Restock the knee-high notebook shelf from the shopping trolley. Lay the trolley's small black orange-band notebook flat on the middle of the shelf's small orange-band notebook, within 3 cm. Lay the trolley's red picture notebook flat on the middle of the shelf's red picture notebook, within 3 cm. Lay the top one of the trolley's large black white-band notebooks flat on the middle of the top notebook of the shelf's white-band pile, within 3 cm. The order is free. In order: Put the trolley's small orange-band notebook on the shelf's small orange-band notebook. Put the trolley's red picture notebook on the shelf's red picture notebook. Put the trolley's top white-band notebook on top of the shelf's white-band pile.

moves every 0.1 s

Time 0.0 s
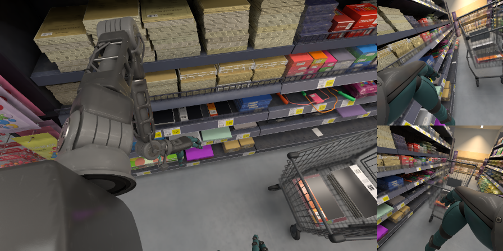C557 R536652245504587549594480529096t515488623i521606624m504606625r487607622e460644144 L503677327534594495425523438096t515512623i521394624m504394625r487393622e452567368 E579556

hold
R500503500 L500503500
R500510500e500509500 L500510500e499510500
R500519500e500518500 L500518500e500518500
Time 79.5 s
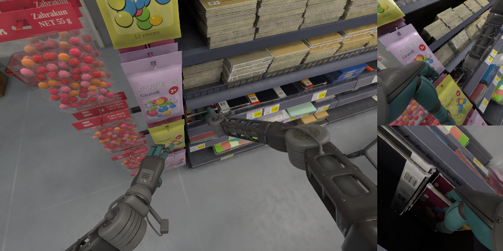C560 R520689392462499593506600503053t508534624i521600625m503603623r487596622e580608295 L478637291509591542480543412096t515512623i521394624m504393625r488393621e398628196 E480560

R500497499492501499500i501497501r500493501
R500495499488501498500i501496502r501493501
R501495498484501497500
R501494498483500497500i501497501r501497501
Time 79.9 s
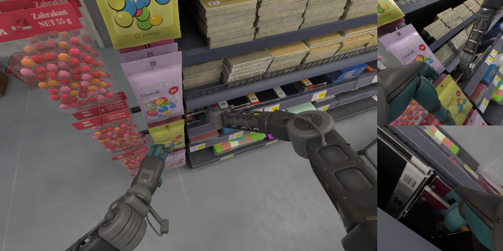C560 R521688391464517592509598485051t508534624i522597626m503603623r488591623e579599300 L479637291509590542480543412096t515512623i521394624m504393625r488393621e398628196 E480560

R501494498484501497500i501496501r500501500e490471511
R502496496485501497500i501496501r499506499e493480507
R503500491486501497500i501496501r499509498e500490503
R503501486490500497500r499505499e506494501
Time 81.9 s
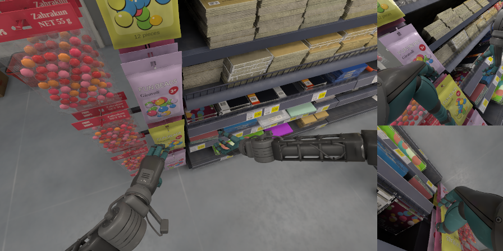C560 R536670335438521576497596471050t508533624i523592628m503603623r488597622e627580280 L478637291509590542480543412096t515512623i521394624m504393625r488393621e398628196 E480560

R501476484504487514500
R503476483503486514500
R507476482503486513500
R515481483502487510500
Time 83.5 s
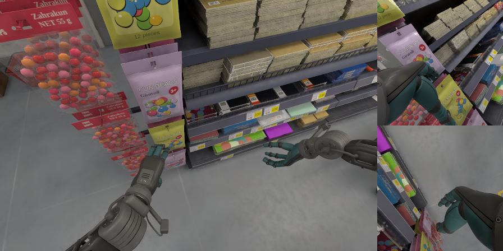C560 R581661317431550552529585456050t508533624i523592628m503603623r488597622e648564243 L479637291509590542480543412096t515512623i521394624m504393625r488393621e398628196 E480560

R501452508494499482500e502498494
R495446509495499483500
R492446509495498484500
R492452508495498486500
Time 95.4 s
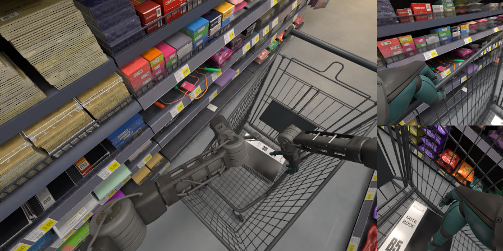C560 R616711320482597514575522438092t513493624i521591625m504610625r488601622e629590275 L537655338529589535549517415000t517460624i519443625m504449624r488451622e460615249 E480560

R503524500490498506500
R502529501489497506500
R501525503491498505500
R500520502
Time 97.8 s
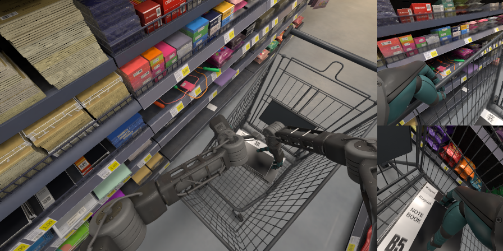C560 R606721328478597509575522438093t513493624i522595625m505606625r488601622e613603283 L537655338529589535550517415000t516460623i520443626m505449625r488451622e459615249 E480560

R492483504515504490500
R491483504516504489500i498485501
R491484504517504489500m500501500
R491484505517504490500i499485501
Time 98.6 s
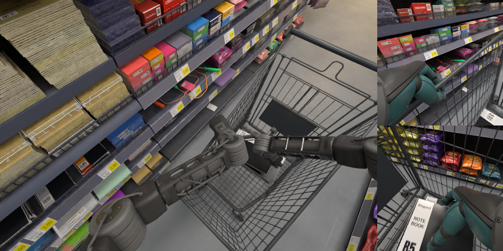C560 R603708329513586550574525438094t513493624i522595625m504609625r488604621e619596282 L537655338529589535550517415000t517460623i521443626m505449625r488451622e460615249 E480560

R488484510518504492500r499498500
R488483511518504494500r499495500 Li497524489
R489482510516504498500i497485500r499494500 L501498502500501500500
R490483509513503501500i493485500r500497500
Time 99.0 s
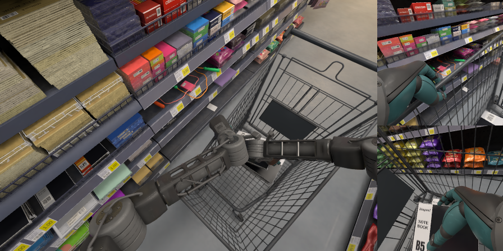C560 R600701332522572566572533439092t513493624i526591625m504609625r487599621e619596283 L537655338528589535550517415000t517461623i523442626m505449625r488451622e460615249 E480560

R492489507508501503500i493485500r501500501
Ri493486500r501503501
R494500504i494487500r502503501
Ri494487500r501503500
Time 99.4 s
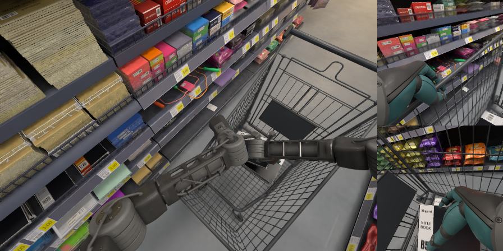C560 R600699333522569568572536440092t513493624i521591625m504609625r488602622e620595282 L537655338528589535550517415000t517461623i522442626m505449625r488451622e459615249 E480560

Rt501506500i496497501m500492500r500494500
Rt503514501i499493502m500485502r499493500
Rt503521501i500493502m500485501r499492500
Rt503522500i501493502m499484501r498489501
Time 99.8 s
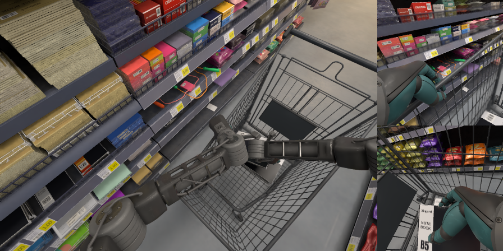C560 R600699332522569568572536440072t516509625i521591627m505601626r488598622e620595282 L537655338528589535550517415000t517460623i523442626m505449625r488451622e459615249 E480560

Rt502517499i500493502m499484500r498487501
Ri499495502m499484500r498485501
Ri498499501m499485500r499487500
Ri496508499m500485499r500490499
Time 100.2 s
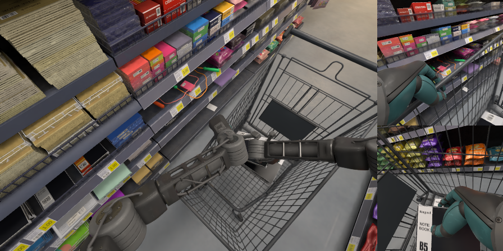C560 R600699332522570568572536440054t517522624i523591628m503591626r486586622e620595282 L537655338528589535550517415000t517460623i523442626m505449625r488451622e459615249 E480560

Ri494516496m500487498r501495498
Ri493515495m501492498r502502498 Lt495470485m500506497
Ri500510497m502501498r502508500
Ri504504499m503510498r501508501 L501498500
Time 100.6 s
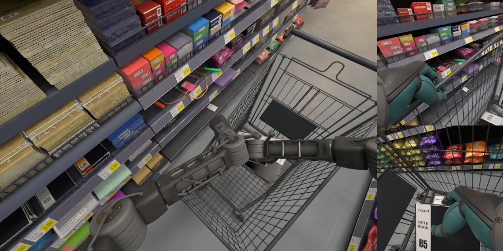C560 R598699333521569569571537441057t517522624i518606624m504584624r488588621e620595282 L537655338528589535550517415000t517461624i523443626m504450625r488451622e460615249 E480560

Ri505500500m503512499r500505501
Ri503498501m502515500
Rm500510500r499501500
R502499500m498501501
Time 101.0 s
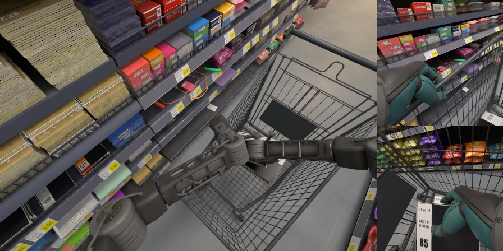C560 R598699333521569569571538441065t517522624i522605625m506600624r488591622e620595282 L537655338528589535550517415000t517461624i523443626m504449625r488451622e460615249 E480560

Rm498494501r499500500
Rm498492501
hold
R501500500 Li497525488
Rr501499501
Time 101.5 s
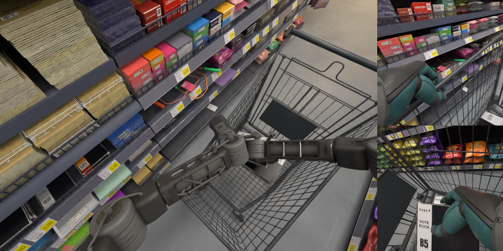C560 R599699333521569569571538441061t517522624i522604625m504592625r487592621e620595282 L537655338529589535550517415000t517461624i522443626m504449625r488451622e460615249 E480560

R501499501500499502500t498500500i499488500m500488500r501500500
R501496501500498505500 Li499526487
R502493502500497510500i499488500m500501500r500501500 L500499500
R502492503500495515500i500489500m500505500r500501500
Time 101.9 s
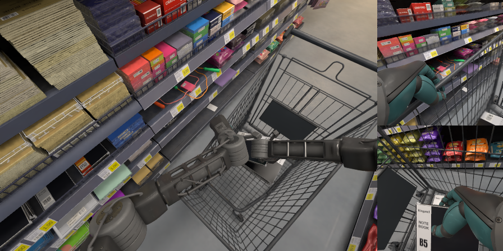C560 R599698333514571570570543443051t515522624i521592625m504585625r488592622e624592280 L537655338529589535550517415000t516460624i520443626m504449625r488451622e460615249 E480560

R503493504499493517500i500487500
R501494506497492517500t500497500i500499500m500499500
R499496507495491516500t500506499i500499500m500495500r500499500
R497498508494490516500t501518495i500494500m500491499r500497500
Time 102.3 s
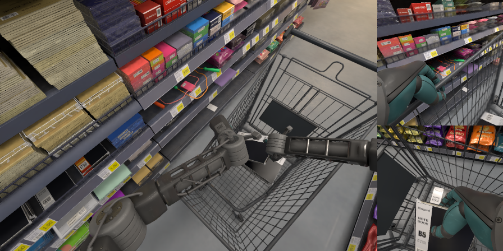C560 R598696335489574567564556448051t515521624i521588625m504588625r488592622e632585273 L537655338529589535550517415000t516461624i520443626m504449625r488451622e460615249 E480560

R497501509494489515500t503531489i500482499m500489498r500495500
R496502510493489514500t503528490i500482499m501491499r500495500
R495502510493489513500t502522492i500481497m501488499r500495500
R495502510492488513500i500486497m500489499r500495500 Lt495471485
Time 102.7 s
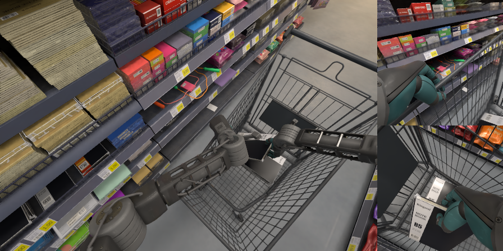C560 R596697338465575556559564451010t517550615i521574625m504576624r488587622e634583271 L537655338529589535550517415000t516460624i520443626m504449625r488451622e460615249 E480560

R495503511493488512500t500504500i499487497m500492499
R492504512495490511500t500502501i499488498m500494499r500496500
R492504510498494507500t501500501i500493499m500497500
R494504505499497504500t501500501i500497500m500500501
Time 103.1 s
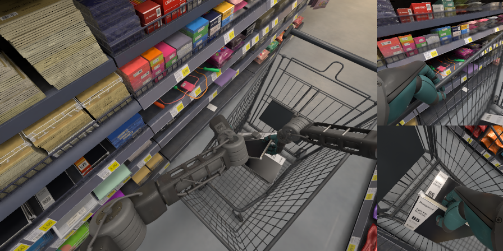C560 R594697341449574544557568453010t516546619i520571624m504572624r488582622e633583272 L537655338529589535550517415000t516460624i520443626m504449625r488451622e460615249 E480560

Rt501498501i500501500m500503501r500498500
Rt501495502i500502501
Ri500501500m500500501
Rt500502500i500495500m500495500r500498500
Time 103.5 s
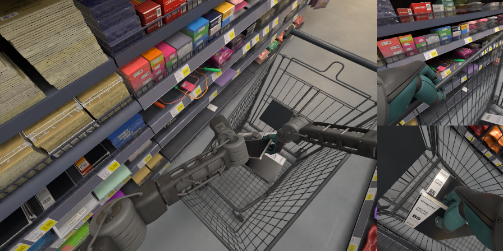C560 R593698341447573543556569453017t517542621i521574625m504575625r488580622e632584273 L537655338529589535550517415000t516460624i520443626m504449625r488451622e460615249 E480560

Rt501515494i500487497m500491498r500496499
Rt503524488i500482496m500489497r500495499
Rm500491497r500495499
Rt502521489i499483495m500490497r500496500
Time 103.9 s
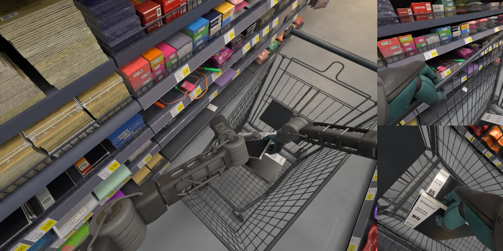C560 R593698341447573543556568453009t517546620i521570625m504571625r488575621e632584273 L537655338529589535550517415000t516460624i520443626m504449625r488451622e460615249 E480560

Ri499483495r500496500 L500500500500500500500t498475488i499524488m500505497
R502495499t502521489m500489497r500496500 Lt496488495i500511496m500502499
R505488497i500482495r500496500 Lt500501500i500499500m500499500
R509477494 Lt500502500i500497500m500497500r500497500
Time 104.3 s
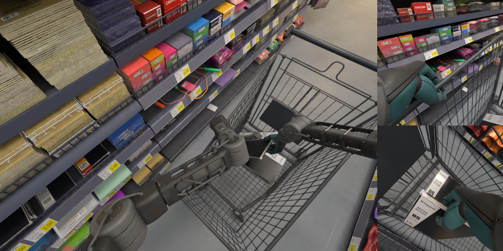C560 R594695340447573543556568453009t516546621i521570625m504571625r488571621e634583272 L537655338529589535550517415002t517462624i521441626m504448625r488451622e460615249 E480560

R514467490t503523488r500496500 Lt499504500i499495500m500495500r500495500
R516458487 Lt498512500i500488499m500485500r500483500
R516452485 Lt498526500i500476499m500475501r500472501
R513448484501500502500t503525486m501489496r500496499 Lt499533500i501470499m500466500r500469501
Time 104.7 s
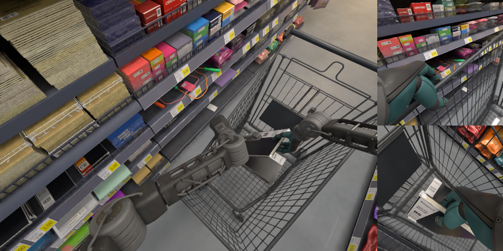C560 R600678334448573543556568453010t517544622i521570625m504570625r488570621e641574261 L537655338529589535550517415038t515479624i520424625m504429626r488430622e460615249 E480560

R508447483502500503500 Lt500533500i500466499m500464500r500466501
R502446483503501504500 L499492500t500524499i500476498m500473500r500474500e496495504
R497446482504501505500 L498480499t500517498i500487498m500482499r500481498e491487510
R494447482505501506500 L494467496r500488498e481477516
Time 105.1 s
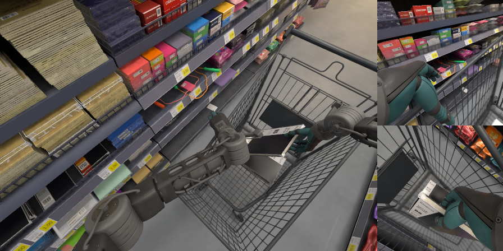C560 R601655327445568548552573456010t517544622i521569624m504570625r487569621e647564245 L537650337529589535550517415096t515510623i521395624m504396625r488398622e458613250 E480560

R492448482505501507500t503527484m500490497e507485457 L489458491501502501500e472469520
R490450482507501509500e504488455 L479464483502505504500m500499500e460472515
R488453482510501512500e502490452 L468478475502509507500e451485505
R488462483512501514500 L461492469502511509500e447500493
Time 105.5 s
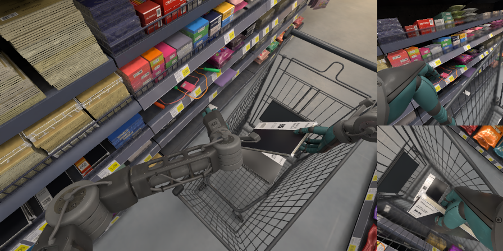C560 R596635320438555556541584464010t517544622i521569625m504570625r487569621e649558226 L527637329526590535541523412096t515513623i521394624m504393625r488393621e443603256 E480560

R488471487513500515500 L459498467503512510500
R489480491513500515500 L459500467504512510500
R489485494514500515500 L459500468504512510500
R489488494514500516500 L459501468503512510500e448490480
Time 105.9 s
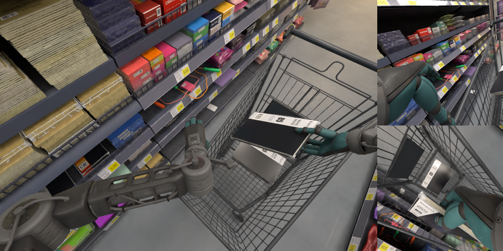C560 R591626316429530564523595481010t517544622i521569624m504570625r487569621e648558211 L510637315519591537521533408096t515513623i521394624m504393625r488393621e421603249 E480560

R489489493514500516500 L459501468503513510500e449486477
R488489494513500516500 L459501468503513510500e450484473
R488490495513500515500e493530473 L459501467503512509500e452484469
R489491496512500513500 L459501468503512509500e454483465
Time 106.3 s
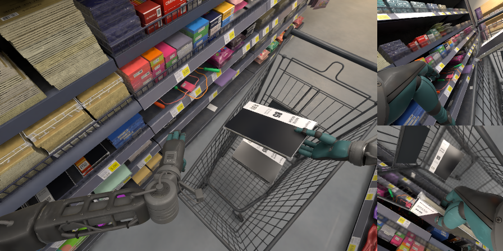C560 R586621314426502567502600499010t517544622i521569624m504570625r487569621e646566200 L493637302514591539500539408096t515513623i521394624m504393625r488393621e400597239 E480560

R491492496510500511500t503528483m501491497 L459501468504512509500e456481461
R495494497506500507500 L464500472503511508500e464482462
L472500478502508507500
R500499501501500502500 L484500487501505504500
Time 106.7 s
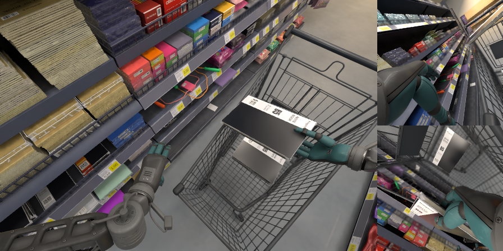C560 R584619313426492567494600505011t517544622i521569624m504570625r487569621e644573195 L479637291509591541483542411096t515513623i521394624m504394625r488393621e385591223 E480560

hold
hold
R500499501501500501500
R500499500
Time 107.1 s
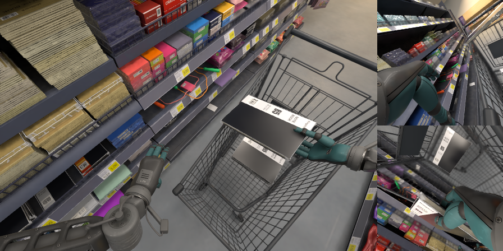C560 R584619313426492567494600506010t517544622i521569624m504570625r487569621e644574195 L478637290509591541482542411096t515513623i521394624m504394625r488393621e383590221 E480560

hold
hold
hold
Rt503529483m500491498
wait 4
Rt503529482
hold
hold
